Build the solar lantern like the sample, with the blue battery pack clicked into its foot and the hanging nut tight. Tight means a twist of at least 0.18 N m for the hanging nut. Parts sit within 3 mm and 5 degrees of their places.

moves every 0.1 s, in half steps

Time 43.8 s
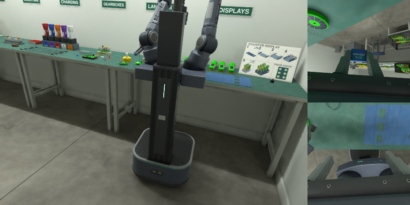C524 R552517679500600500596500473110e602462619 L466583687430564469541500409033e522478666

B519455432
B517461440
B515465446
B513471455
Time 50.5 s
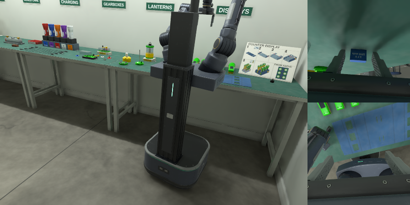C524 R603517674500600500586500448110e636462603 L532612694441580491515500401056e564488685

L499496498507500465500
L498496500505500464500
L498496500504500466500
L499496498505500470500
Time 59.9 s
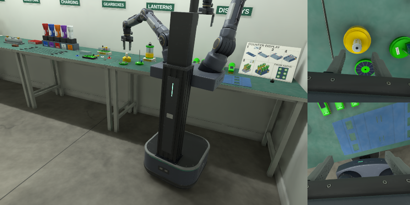C524 R603517674500600500586500448110e636462603 L439587745499600498591500458055e488502689

L493526502504484499500
L500512500504492499500
L500504498
hold
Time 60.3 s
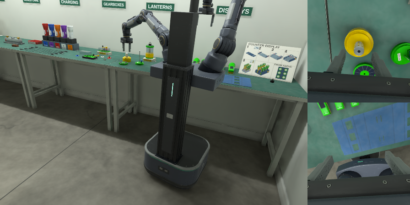C524 R603517674500600500586500448110e636462603 L438590745500600500593500463055e487505689

hold
L502512499
L502528499
L503540497
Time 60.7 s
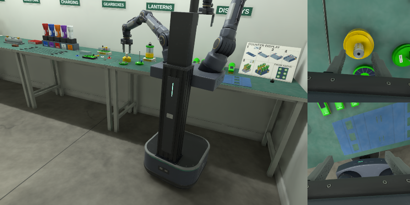C524 R603517674500600500586500448110e636462603 L439593745500600500593500463055e486506689

L500540498
L500532498
L500522498500500502460
L500508498500500502460
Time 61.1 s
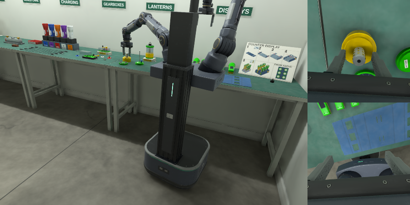C524 R603517674500600500586500448110e636462603 L438600745500600500593500463055e486510691

L502502499500500500460
L500500498500500500468
hold
hold
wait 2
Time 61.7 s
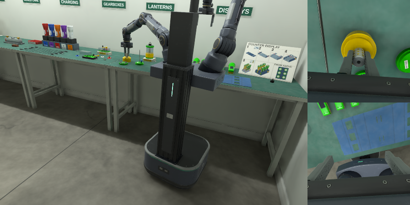C524 R603517674500600500586500448110e636462603 L439600746500600500593500463023e486510691

hold
L506480493
L513460491
L525434484
L537422476
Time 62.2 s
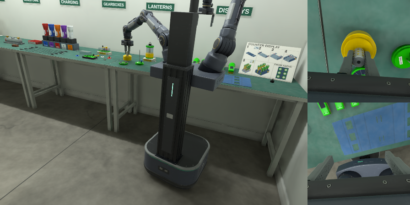C524 R603517674500600500586500448110e636462603 L441594744500600500593500463023e488503689

L545416470
L550416467
L552418466
L554422466
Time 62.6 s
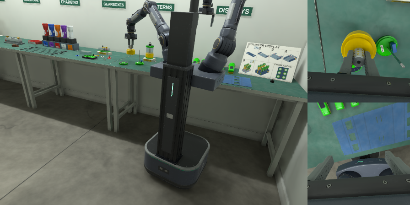C524 R603517674500600500586500448110e636462603 L451577738499600500593501463023e495486681

L552428468
L547436471
L535452476
L523468483
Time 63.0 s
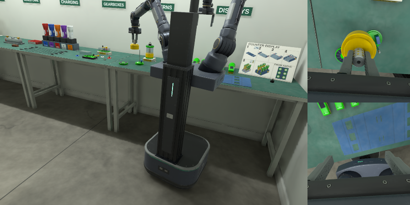C524 R603517674500600500586500448110e636462603 L460565733499600500593501463023e500476672

L511484490
hold
hold
L500498498
L503498497
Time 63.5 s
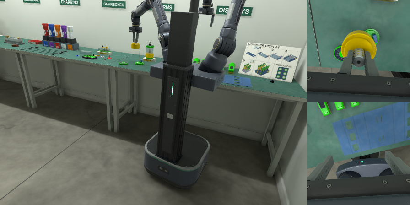C524 R603517674500600500586500448110e636462603 L461563732500600500593500463023e501474671

L516498486
L531498475
L546502464
L552512459
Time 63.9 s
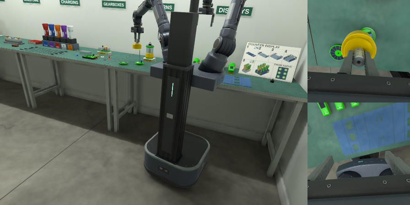C524 R603517674500600500586500448110e636462603 L465563729500600500593500463023e503471667

L541528467
L524540479
L511542490
L503536497
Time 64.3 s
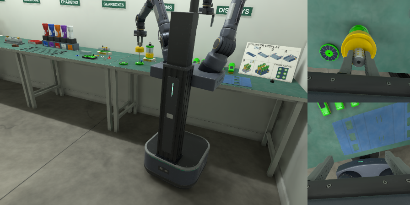C524 R603517674500600500586500448110e636462603 L473571724500600500593500463023e504470665

L501528496
L499520496
L501510496
hold
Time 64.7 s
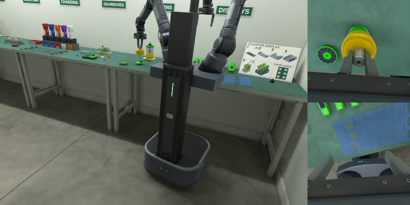C524 R603517674500600500586500448110e636462603 L473576723500600500593500463023e503471667

L500498498
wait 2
L500500498
L500504498
L500508498
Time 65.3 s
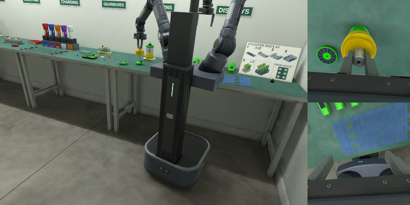C524 R603517674500600500586500448110e636462603 L472576723500600500593500463023e503471668

L500508498
L500506498
L500504498
L501502496
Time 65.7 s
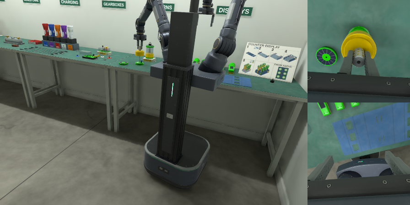C524 R603517674500600500586500448110e636462603 L472578724500600500593500463023e503472669

hold
L500498498
L500498498
L500502498
L501520496
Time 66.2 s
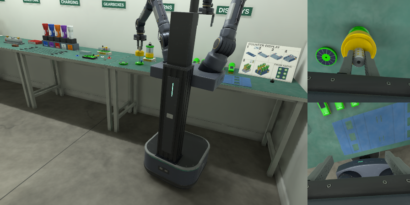C524 R603517674500600500586500448110e636462603 L472579724500600500593500463023e503472669

L501542496
L500560498
L500566498
L501556496
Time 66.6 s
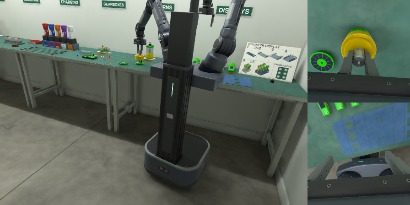C524 R603517674500600500586500448110e636462603 L472590723500600499593500463023e501477675

L500540498
L500524498
L500518498
hold
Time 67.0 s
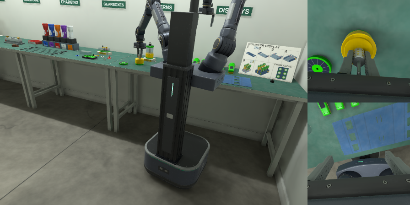C524 R603517674500600500586500448110e636462603 L472597723500600500593500463023e500481678

hold
hold
L500498498500500500532
hold
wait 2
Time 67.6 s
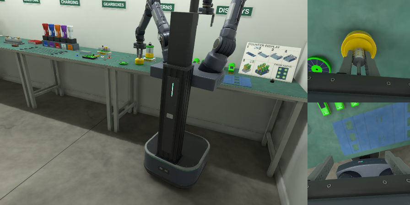C524 R603517674500600500586500448110e636462603 L472597723500600500593500463024e500481678

hold
hold
hold
hold
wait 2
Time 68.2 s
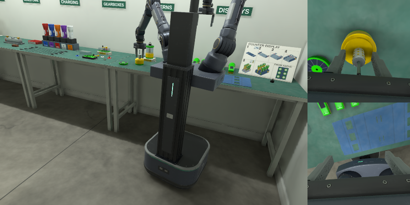C524 R603517674500600500586500448110e636462603 L472598723500600500593500463055e500481678

L500474498500500500540
L500446498500500500540
L500414498500500500540
L505398497500500500540
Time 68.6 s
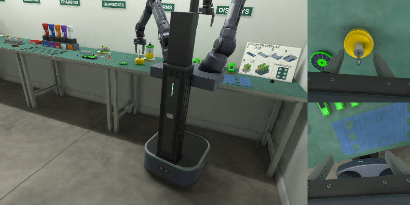C524 R603517674500600500586500448110e636462603 L472585724500600500593500463069e501476674

L523398500500500500540
L545414501
L576458503
L597502506
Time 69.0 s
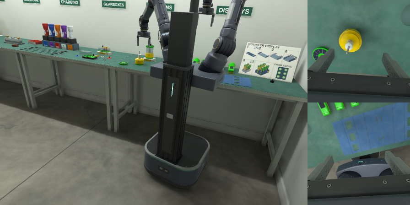C524 R603517674500600500586500448110e636462603 L484572724500600500593500463102e506469664

L608530507
L607536509
L610536507
L606536506
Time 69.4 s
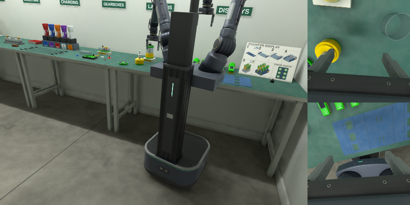C524 R603517674500600500586500448110e636462603 L503579726500600499593500463102e510469667

L608536507
L606538506
L597540506
L585544505
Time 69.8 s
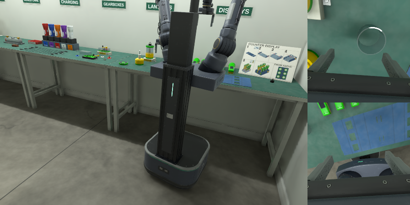C524 R603517674500600500586500448110e636462603 L526588728499600499593500463102e518471674

L559542505502500499500
L532536502
L511518499
L503506497
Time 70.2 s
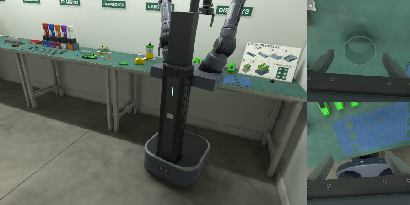C524 R603517674500600500586500448110e636462603 L532594729500600500593500463102e522475680

hold
hold
L503514497
L505532497
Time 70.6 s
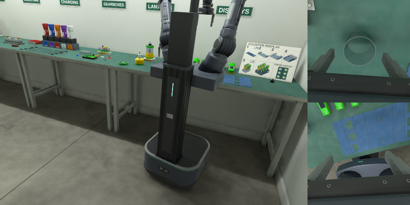C524 R603517674500600500586500448110e636462603 L533597729500600500593500463102e522475681

L503544497
L500544498
L501536496
L500524498500500500472
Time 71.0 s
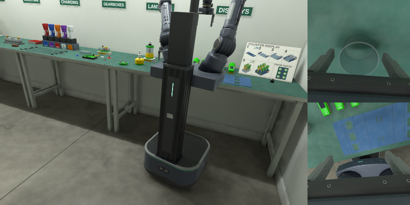C524 R603517674500600500586500448110e636462603 L533605729500600500593500463102e524480686

L500512498
hold
hold
hold
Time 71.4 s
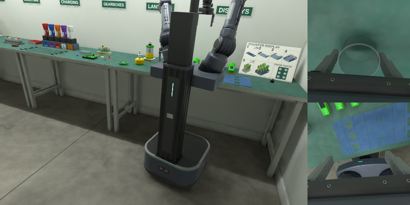C524 R603517674500600500586500448110e636462603 L533606729500600500593500463078e524481687

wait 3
L500498498500500500496
hold
hold
L491476496
L477452494
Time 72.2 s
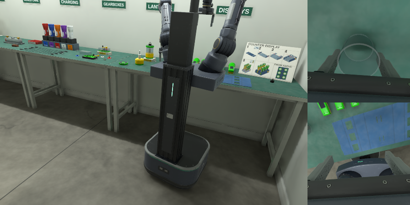C524 R603517674500600500586500448110e636462603 L533606729500600500593500463077e524481686

L452430494
L432424491
L418420490
L412424488
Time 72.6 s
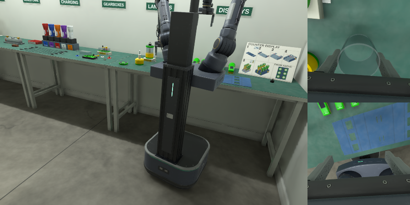C524 R603517674500600500586500448110e636462603 L520590727500600500593500463077e516473675

L412430490
L410432490
L408432489
L406432489
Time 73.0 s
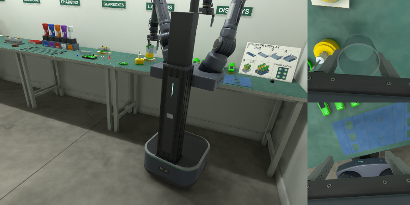C524 R603517674500600500586500448110e636462603 L504578726500600500593500463077e509468665

L404436490
L402444489
L402462489
L410482490
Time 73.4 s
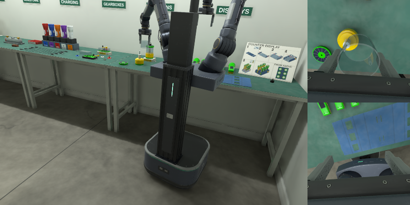C524 R603517674500600500586500448110e636462603 L481566724500600500593500463077e506467661

L440508491
L470524495
L491520496
hold
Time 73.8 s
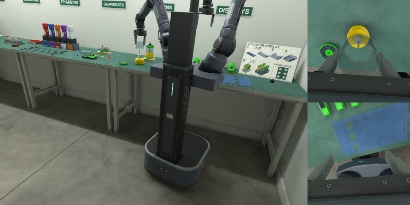C524 R603517674500600500586500448110e636462603 L473568723500600500593499463077e504469664

L501498496
hold
hold
hold
L500516498
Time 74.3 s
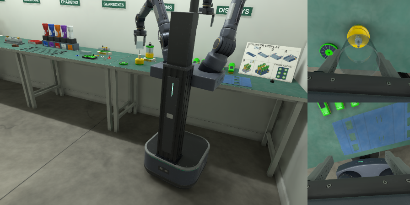C524 R603517674500600500586500448110e636462603 L472569723500600500593500463077e504469664

L500536500
L500556498
L502562499
L503568497
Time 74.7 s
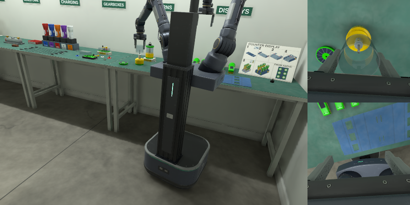C524 R603517674500600500586500448110e636462603 L472579723500600499593500463077e503472669

L500566498
L499550498
L500534498
L502514499
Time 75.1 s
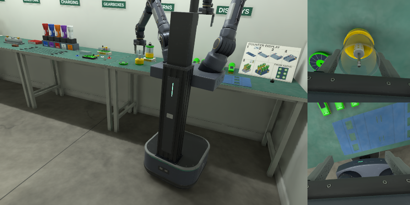C524 R603517674500600500586500448110e636462603 L472590723500600500593500463077e501477675

hold
L500498498
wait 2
L500502498
L500504498
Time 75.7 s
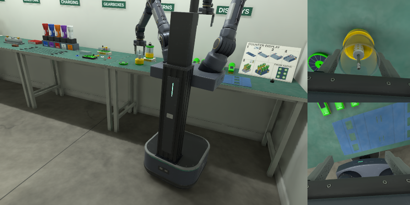C524 R603517674500600500586500448110e636462603 L472591723500600500593500463077e501478675

L501506496
L499506496
L501508496
L500506498
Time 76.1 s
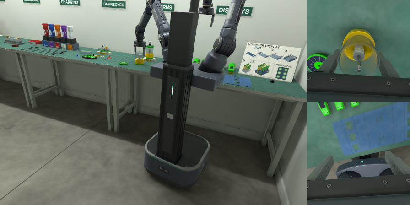C524 R603517674500600500586500448110e636462603 L472593723500600500593500463077e500479676

L500502498
L500500498
hold
hold
L500498498
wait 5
L500498498500500500520
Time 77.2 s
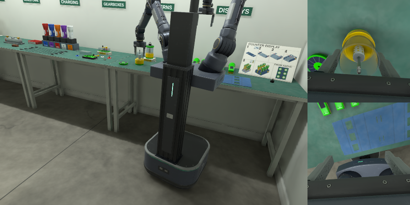C524 R603517674500600500586500448110e636462603 L472594723500600500593500463077e500479676

hold
hold
hold
hold
